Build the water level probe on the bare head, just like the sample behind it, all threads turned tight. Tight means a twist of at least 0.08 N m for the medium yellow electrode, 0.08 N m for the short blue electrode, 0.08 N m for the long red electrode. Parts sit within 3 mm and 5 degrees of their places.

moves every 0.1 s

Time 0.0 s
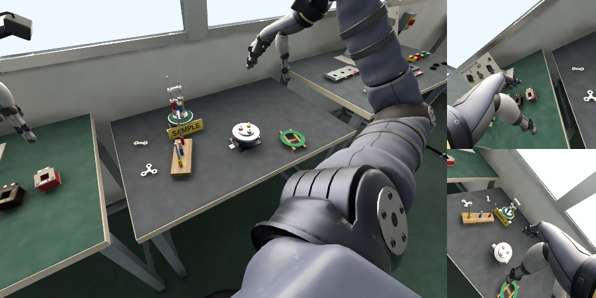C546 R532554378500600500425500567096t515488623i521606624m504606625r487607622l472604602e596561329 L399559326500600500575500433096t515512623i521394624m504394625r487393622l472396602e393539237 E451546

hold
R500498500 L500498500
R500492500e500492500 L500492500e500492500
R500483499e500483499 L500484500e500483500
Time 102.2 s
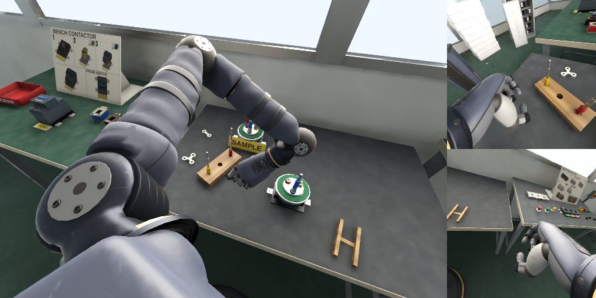C547 R624590203483597520576500565011t517528606i518566608m506543574r490540566l479539559e567503128 L513625340477591536584500554011t518472607i518435608m506457574r490460566l478461560e485542356 E550547

L482502508500482500500
L483502509500482500500
L483501509500482500500
L484501508500483500500
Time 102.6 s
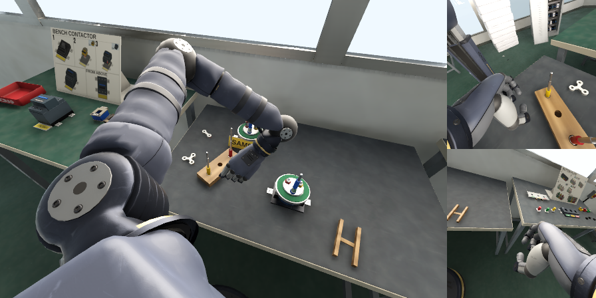C547 R624590203483597520576500565011t517528606i518566608m506543574r490540566l479539559e567503128 L505626344468591528566500575011t518472607i518435608m506457574r490460566l478461560e474544358 E550547

L486501507500485500500
L490501506500489500500e487499500
L494501504500494500500
L497500501
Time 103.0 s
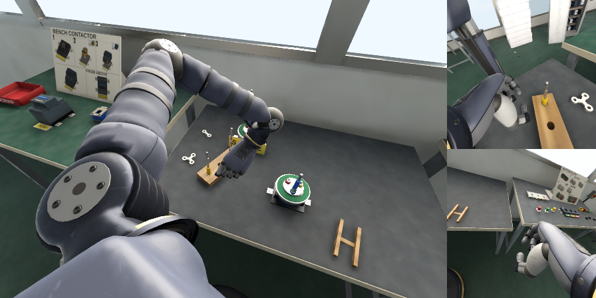C547 R624590203483597520576500565011t517528606i518566608m506543574r490540566l479539559e567503128 L500626346464591522552500586011t518472607i518435608m506457574r490460566l478461560e467544358 E550547

hold
L500499500
hold
hold
L496504503
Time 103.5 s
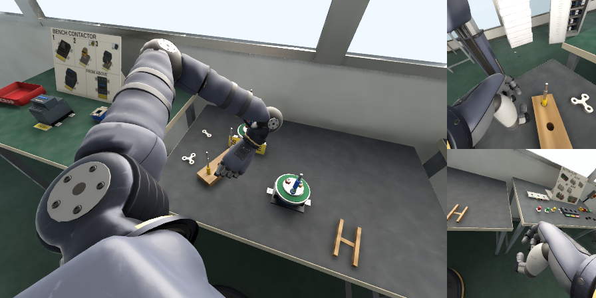C547 R624591203483597520576500565011t517528606i518566608m506543574r490540566l479539559e567503128 L500626346464591522552500586011t518472607i518435608m506457574r490460566l478461560e467544358 E550547

L491510505
L485517509e487513500
Re500501499 L480521512e484517500
L480521512
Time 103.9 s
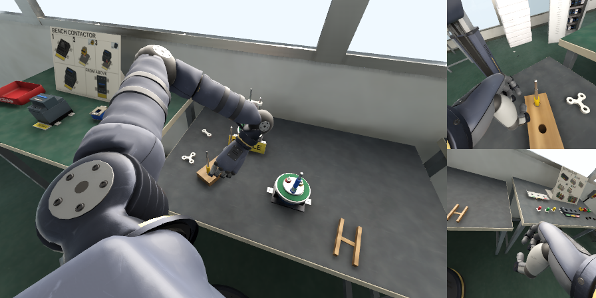C547 R624590203483597519576500565011t517528606i518566608m506543574r490540566l479539559e567503128 L494632350464591522552500586011t518472607i518435608m506457574r490460566l478461560e462549358 E550547

L483518510
Re500500501 L487514507e490511499
L492508505e492509499
L495505503e495506499
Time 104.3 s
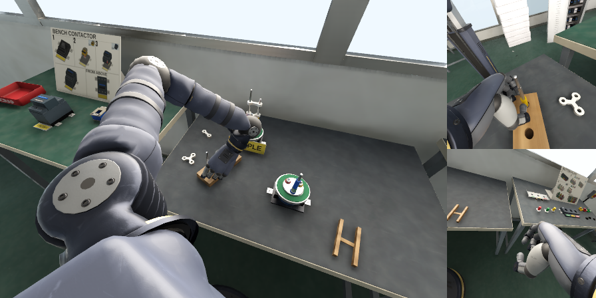C547 R624590203483597520576500565011t517528606i518566608m506543574r490540566l479539559e567503128 L488639354464591522552500586011t518472607i518435608m506457574r490460566l478461560e458553358 E550547

L497503502
hold
hold
hold
Lt500495500i500505500
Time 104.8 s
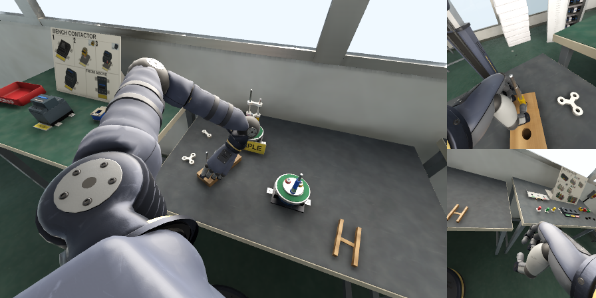C547 R624590203483597520576500565011t517528606i518566608m506543574r490540566l479539559e567503128 L487640354464591522552500586011t518472607i518435608m506457574r490460566l478461560e457554357 E550547

hold
hold
Lt500498500i501505500
Li501505500
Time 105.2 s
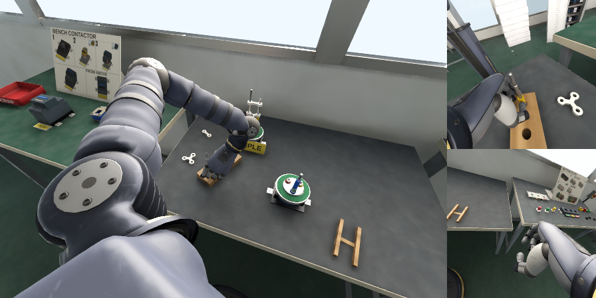C547 R624590203483597520576500565011t517528606i518566608m506543574r490540566l479539559e567503128 L487640354464591522552500586004t518467607i518440608m506457574r490460566l478461560e457554357 E550547

Lt500501500i500503500
Lt501496497i501504497m500500499r500500499l500500499
Lt501489493i502510493m500500497r500500497l501500497
Lt502484491i503514491
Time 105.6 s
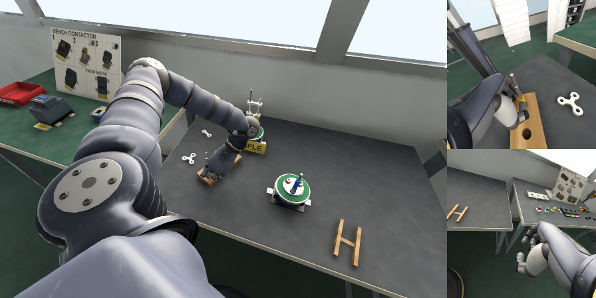C547 R624590203483597520576500565011t517528606i518566608m506543574r490540566l479539559e567503128 L487640354464591522552500586002t518467606i519442607m506457573r490460565l478461559e457554357 E550547

Lm500500497r500500497l501499497
Lt502483491i503516491m500500497r500500497l501499497
Lm500500497
L500499500m500500497r500500497l500500498
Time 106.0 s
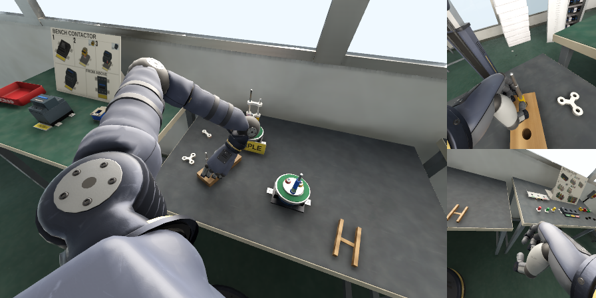C547 R624590203483597520576500565011t517528606i518566608m506543574r490540566l479539559e567503128 L487640354464591522552500586002t518466606i519442608m506457569r490460561l479460555e457554357 E550547

L500497500i503516490m500500497r500499497l500500498
L500492500
L500485500t502485492i503514491m500500497r500499498l500499498
L502477499500498500500t502488494i502511493r500499498
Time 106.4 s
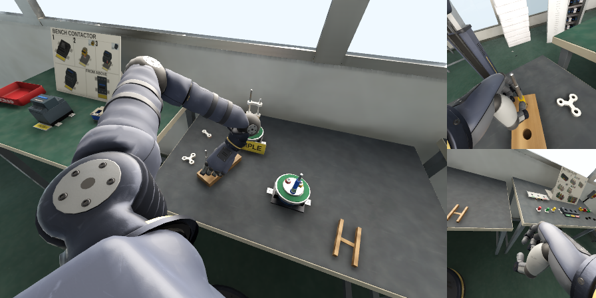C547 R624590203483597520576500565011t517528606i518566608m506543574r490540566l479539559e567503128 L487636354464591522552500586002t518466606i518442608m506457565r490459558l479460553e455552357 E550547

L507470498500497500500t501487493i502512492m500499498
L514466497500494501500t502486492i503514491r499499499l500499499
L522464496500491501500t502484491i502515490m500499499r499499499e509487501
L528463495499489500500t502483490m500499499l500499499e513486501
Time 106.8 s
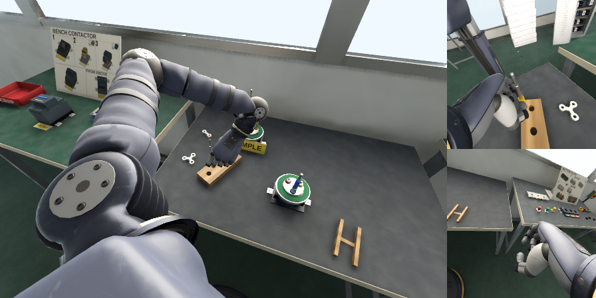C547 R624590203484597520576500565011t517528606i518566608m506543574r490540566l479539559e567503128 L493621353462591519544500590002t518466606i518442608m506456563r490458556l478459551e456548357 E550547

Re500500500 L530463494499488500500t502485492i503514491r500498499e516487501
L531464493500488501500t502484491i503515490
L532467493500488500500t502485492i503514491
L534473492499488500500t501487493i502512492
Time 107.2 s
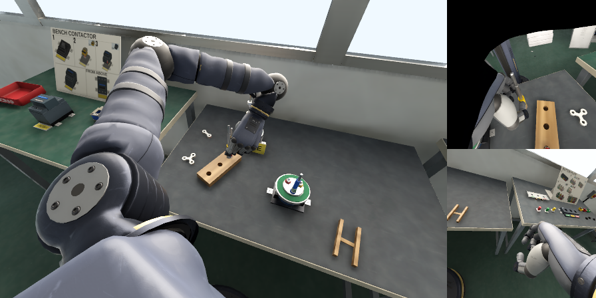C547 R624590203484597520576500565011t517528606i518566608m506543574r490540566l479539559e567503128 L505607350459591512529500596003t518466606i518442608m506455563r490457556l478458551e463543358 E550547

L538480492499488500500t501488494i502511493
L542488491500487500500t501490495i502510494e532494499
L544495490500487500500t502489494e535496498
L546500490499488500500t502487493i503512492e536499496
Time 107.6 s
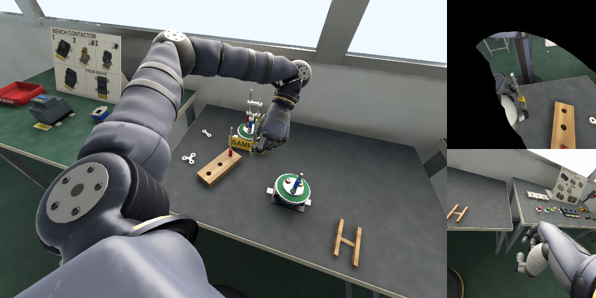C547 R624590203484597520576500565011t517528606i518566608m506543574r490540566l479539559e567503128 L525599345458591502507501600003t517466606i518442608m506455563r490457555l478458551e476540357 E550547

L546502489499488500500t502486492i503514491
L546505490500488500500t502484491i502515490
L544510490500488499500i500516489
L542516490500488499500i502516489
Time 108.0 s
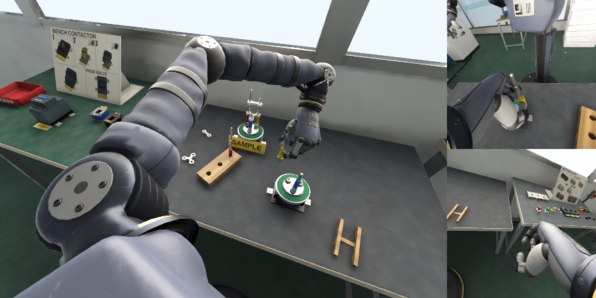C547 R624590203483597520576500565011t517528606i518566608m506543574r490540566l479539559e567503128 L546601340458590493489502599002t517466606i520442608m506455563r490457555l478458551e492543354 E550547

L542519491500487499500e531514491
L538521492500488499500e528513490
L531522492500490499500
L519521493500493500500e512518495
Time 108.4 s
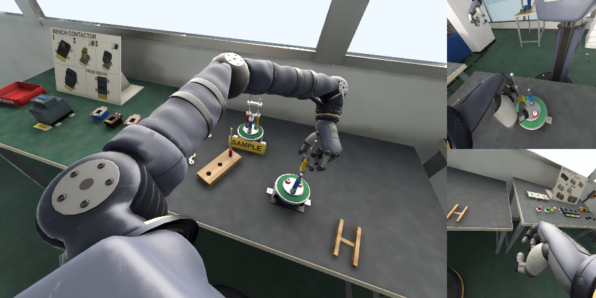C547 R624591203483597520576500565011t517528606i518566608m506543574r490540566l479539559e567503128 L562610335460590485471503596003t518466606i518442608m506455563r490457555l478458551e505549350 E550547

L507518494500496499500e501516499
L499514497500498499500t502485492i503514491
L497509499t502488493i502512492
L498505499t502492496i502509495
